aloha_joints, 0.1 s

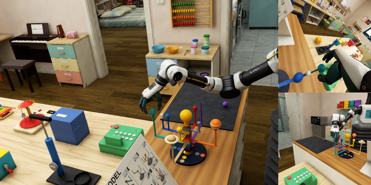R joints 27 41 95 39 -82 3, 528 -474 220, 4 0 -100, 100 -2 4, 50, tips 15 13 124, 24 79 125, 6 79 125, -10 40 60, -21 39 55. Torso joints 443. Base. Camera 779 585 894, -16 -87 -46, -96 25 -13
[0.472, 0.718, 1.650, 0.684, -1.425, 0.058, 0.52, 0.015, 0.013, 0.124, 0.024, 0.079, 0.125, 0.006, 0.079, 0.125, -0.010, 0.040, 0.060, -0.021, 0.039, 0.055, 0.443, 0.000, 0.000, 0.000]

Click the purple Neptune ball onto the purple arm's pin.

[0.513, 0.734, 1.674, 0.702, -1.483, 0.073, 0.53, 0.015, 0.013, 0.124, 0.024, 0.080, 0.125, 0.006, 0.080, 0.125, -0.010, 0.040, 0.063, -0.021, 0.039, 0.056, 0.443, 0.000, 0.000, 0.000]
